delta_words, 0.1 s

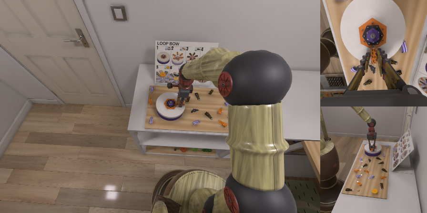R 132 760 472, 0 100 0, 5 0 100, 24. Base. Camera 849, 0 86 50, 100 0 0

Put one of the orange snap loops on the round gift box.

R left 1 up 2 tipaway 0 open 8 B500500500
